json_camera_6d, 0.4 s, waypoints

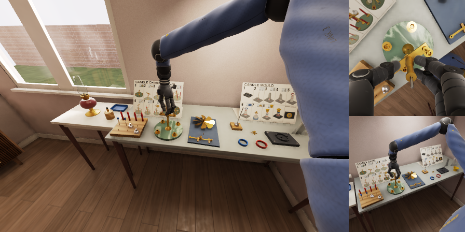R -53 -37 756, 1 82 57, 61 45 -66, 26, tips 0 -25 176, 15 24 178, -15 22 178. Base. Head -7 34. Camera 1374, 0 -82 -57
{"arm": {"position": [-0.053, -0.037, 0.756], "rotation": [0.794, -0.351, 0.496, 0.608, 0.445, -0.657], "gripper": 0.026, "thumb": [0.000, -0.025, 0.176], "index": [0.015, 0.024, 0.178], "middle": [-0.015, 0.022, 0.178]}, "base": [0.000, 0.000, 0.000], "head": [-0.125, 0.600]}

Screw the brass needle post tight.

{"arm": {"position": [-0.053, -0.037, 0.756], "rotation": [0.794, -0.351, 0.497, 0.608, 0.445, -0.657], "gripper": 0.014, "thumb": [0.000, -0.019, 0.176], "index": [0.015, 0.019, 0.178], "middle": [-0.015, 0.015, 0.178]}, "base": [0.000, 0.000, 0.000], "head": [-0.124, 0.600]}
